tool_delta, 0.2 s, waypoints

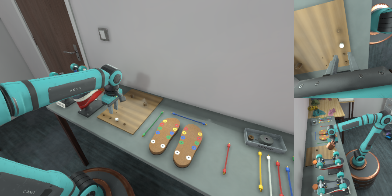R -215 517 616, -14 99 7, -50 -1 -87, 30. Camera 1413, -3 59 81, 100 5 0

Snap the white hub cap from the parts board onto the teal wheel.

R510499523500517500500
